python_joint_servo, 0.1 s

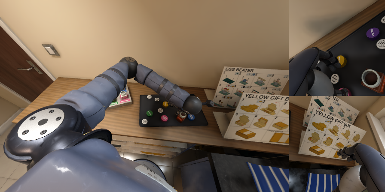R joints 58 105 -32 132 -86 73 -146, 378 -381 370, 0 0 -100, 100 0 0, 96, tips 15 -12 123, 21 106 124, 4 106 125, -13 107 122, -28 104 102. L joints 82 18 -102 108 50 -103 129, 490 58 121, 0 1 -100, -79 -62 -1, 47, tips 15 -15 125, 23 -78 126, 7 -77 125, -10 -40 66, -21 -39 59. Torso joints 838. Base. Head 34 50. Camera 114 42 634, 53 35 -77, 55 -83 0
right.servo_j([1.013, 1.832, -0.561, 2.300, -1.506, 1.275, -2.541])
right.gripper.move(0.096)
right.move_thumb(0.015, -0.012, 0.123)
right.move_index(0.021, 0.106, 0.124)
right.move_middle(0.004, 0.106, 0.125)
right.move_ring(-0.013, 0.107, 0.122)
right.move_little(-0.028, 0.104, 0.102)
left.servo_j([1.434, 0.315, -1.780, 1.880, 0.869, -1.800, 2.256])
left.gripper.move(0.047)
left.move_thumb(0.015, -0.015, 0.125)
left.move_index(0.023, -0.078, 0.126)
left.move_middle(0.007, -0.077, 0.125)
left.move_ring(-0.010, -0.040, 0.066)
left.move_little(-0.021, -0.039, 0.059)
torso.move(0.838)
base.move(0.000, 0.000, 0.000)
head.move(0.585, 0.879)

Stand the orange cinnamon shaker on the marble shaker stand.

right.servo_j([1.013, 1.833, -0.561, 2.301, -1.505, 1.275, -2.540])
left.servo_j([1.415, 0.206, -1.769, 1.760, 0.852, -1.772, 2.199])
left.move_thumb(0.015, -0.014, 0.125)
head.move(0.584, 0.879)
